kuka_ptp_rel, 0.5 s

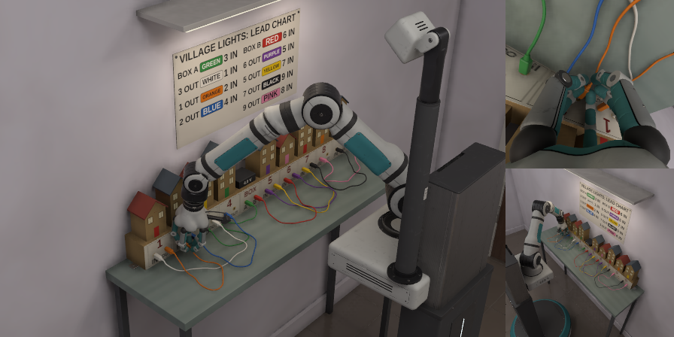R joints -38 39 92 -8 43 -29, 560 360 902, 16 0 -99, 30 95 5, 16, tips 0 -16 147, 16 -6 147, 9 13 146, -8 14 146, -15 -7 146. Torso joints 667. Base. Camera -800 1597 2229, 58 -64 -50, -74 -67 1

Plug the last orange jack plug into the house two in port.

PTP_REL {A1 -1.70, A2 -1.92, A3 5.38, A4 -13.54, A5 -9.03, A6 13.18}
GRIP(17.8)
SET_index({index_x -1.1, index_y 0.6, index_z -0.3})
SET_ring({ring_x -2.1, ring_y -0.7, ring_z 0.6})
SET_little({little_x 0.0, little_y 1.1, little_z 0.1})
SET_base({forward -0.2, left 0.0, turn_left 0.05})
